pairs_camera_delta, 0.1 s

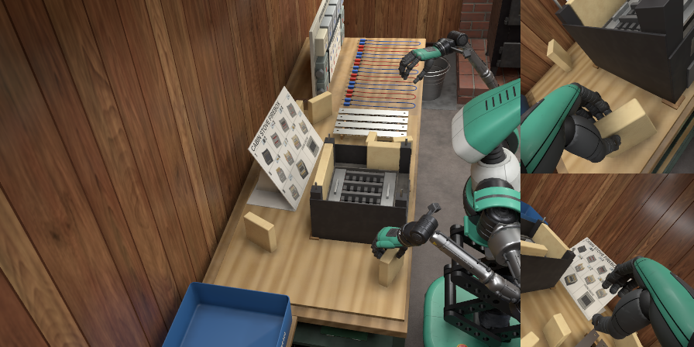R 560 -355 1988, -45 80 40, -83 -20 -52, 41, tips 15 19 124, 21 75 126, 4 75 125, -13 75 122, -28 77 109. L 398 237 1610, 19 70 69, 76 34 -55, 26, tips 16 -27 124, 21 -69 125, 4 -68 125, -13 -68 121, -27 -67 109. Base. Camera 1360, -11 -77 -63

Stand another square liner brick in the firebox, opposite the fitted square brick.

R: position x=+0 y=-1 z=+0 rotation rx=+0.0 ry=-0.1 rz=-0.1 grip=+1 thumb thumb_x=+0 thumb_y=+0 thumb_z=+0 index index_x=+0 index_y=+0 index_z=+0 middle middle_x=+0 middle_y=+0 middle_z=+0 ring ring_x=+0 ring_y=+0 ring_z=+0 little little_x=+0 little_y=+0 little_z=+0 | L: position x=-2 y=-13 z=-11 rotation rx=+0.1 ry=-0.3 rz=+0.1 grip=-15 thumb thumb_x=+2 thumb_y=-27 thumb_z=-10 index index_x=+0 index_y=+14 index_z=-4 middle middle_x=+0 middle_y=+7 middle_z=-2 ring ring_x=+0 ring_y=+3 ring_z=-1 little little_x=+0 little_y=+1 little_z=+0
